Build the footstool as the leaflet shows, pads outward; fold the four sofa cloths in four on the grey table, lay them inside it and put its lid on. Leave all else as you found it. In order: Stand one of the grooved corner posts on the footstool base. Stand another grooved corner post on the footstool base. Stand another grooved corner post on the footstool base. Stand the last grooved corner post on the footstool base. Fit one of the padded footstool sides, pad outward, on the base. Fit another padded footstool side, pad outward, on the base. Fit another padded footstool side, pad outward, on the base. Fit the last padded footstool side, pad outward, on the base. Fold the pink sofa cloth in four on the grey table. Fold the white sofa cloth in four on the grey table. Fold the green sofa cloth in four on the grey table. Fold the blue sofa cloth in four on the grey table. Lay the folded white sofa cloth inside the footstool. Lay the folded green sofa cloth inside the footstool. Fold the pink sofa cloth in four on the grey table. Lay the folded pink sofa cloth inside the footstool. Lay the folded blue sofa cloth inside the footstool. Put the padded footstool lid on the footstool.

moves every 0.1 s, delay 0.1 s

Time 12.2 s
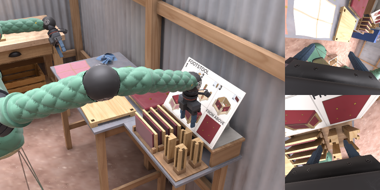C532 R550718550500600500548500412069e462619468 L372708714543576451537436433110e222679731

hold
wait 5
R500502498500500500497
R500506498500500500496
R500512498
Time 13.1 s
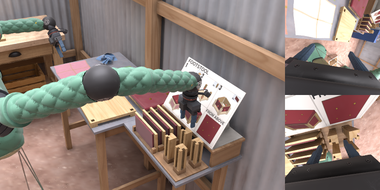C532 R550719550500600500548500412065e463619468 L372708714543576451537436433110e222679731

R500516498500500500497
R500521497
R499524497500500500497
R499525497
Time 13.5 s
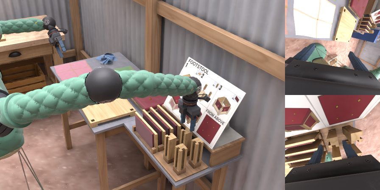C532 R550727549500600500548500412059e465623469 L372708714543576451537436433110e222679731

R500525498
R500522499
R499518499501500499497
R499513498
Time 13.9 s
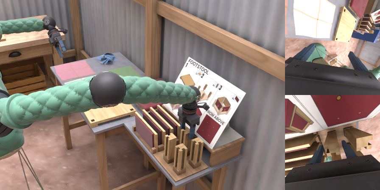C532 R550737549500600500548500412056e467627470 L372708714543576451537436433110e222679731

R499507498500500500500
R499503499
hold
hold
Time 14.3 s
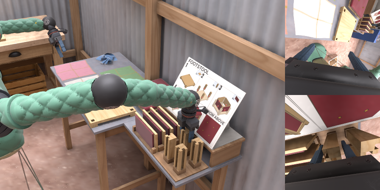C532 R550741549500600500548500412056e468628471 L372708714543576451537436433110e222679731

hold
R500499498500500500460
R500499498500500500460
R499499499500500500460
R499499499501500500460
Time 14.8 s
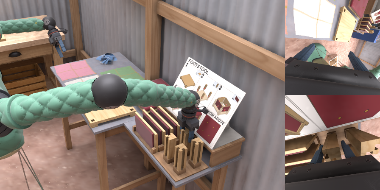C532 R551741549500600500548500412040e468628471 L372708714543576451537436433110e222679731

R499499499501500500490
R500499498500500500490
R500499498500500500490
hold
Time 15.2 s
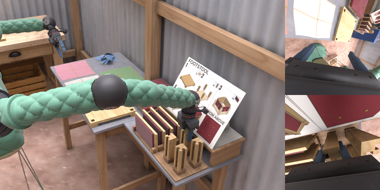C532 R550741549500600500548500412040e468628470 L372708714543576451537436433110e222679731

R499499499
hold
hold
hold
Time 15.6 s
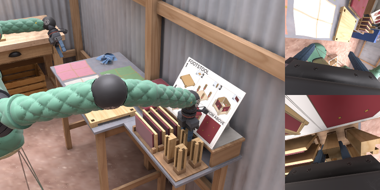C532 R550741549500600500548500412040e468628470 L372708714543576451537436433110e222679731

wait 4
R499499499
hold
hold
R499495499
R499489499
R500482499
R500477499
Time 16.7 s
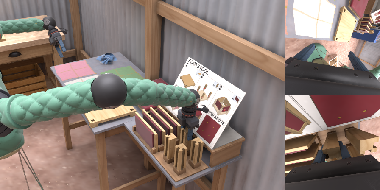C532 R550737549500600500548500412040e467627470 L372708714543576451537436433110e222679731

R500471499
R499465498e496488505
R499459498
R499454499
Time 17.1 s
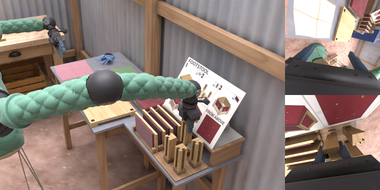C532 R550723549500600500548500412040e463620468 L372708714543576451537436433110e222679731

R498455501
R496458503
R490467510
R484475517e502500505
